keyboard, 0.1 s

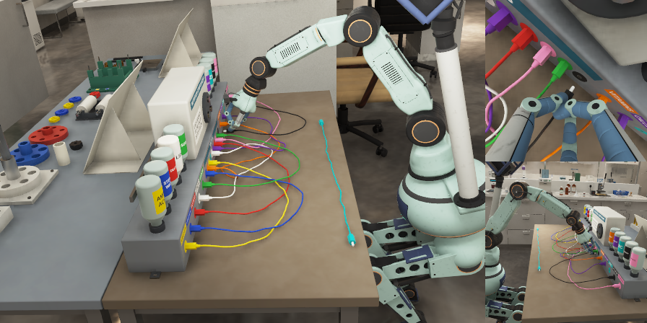R -105 706 1597, -52 85 4, -9 -11 99, 5, tips 0 -6 146, -11 -5 126, -6 13 149. Base. Camera 767, -4 47 88, 100 9 0

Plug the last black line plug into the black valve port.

> a2 x5
